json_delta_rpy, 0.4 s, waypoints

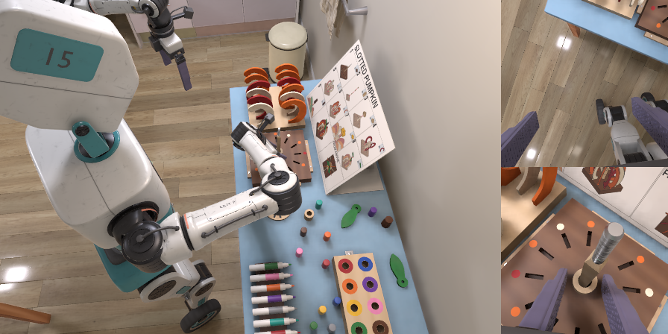R 546 -37 52, 50 0 -87, 0 -100 0, 47. L 371 280 298, 0 0 -100, 1 -100 0, 128. Base. Camera 136 -567 1138, 24 43 -87, 82 -56 -6

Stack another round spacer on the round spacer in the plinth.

{"right": {"position": {"x": -18.2, "y": -6.9, "z": 118.1}}, "left": {"position": {"x": 0.1, "y": 0.0, "z": 0.0}}, "base": {"forward": -0.1, "left": 0.0, "turn_left": 0.0}}
